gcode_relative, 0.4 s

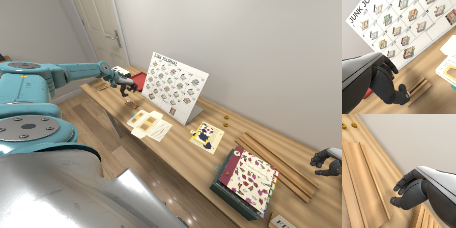R 613 -252 89, 0 0 -100, 97 24 0, 16, tips 15 31 124, 21 62 126, 4 63 125. L 448 648 83, 0 -1 -100, -100 2 0, 20, tips 16 -22 107, 17 -71 107, 6 -44 74. Base. Head 40 46. Camera 136 52 548, 53 45 -72, 64 -76 0

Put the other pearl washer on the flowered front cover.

T1 G91 G1 X0.0 Y0.0 Z0.0 A0.0 B0.0 C0.0 S16.3
T2 G91 G1 X-9.3 Y27.6 Z-21.6 A0.3 B-0.1 C4.1 S20.3
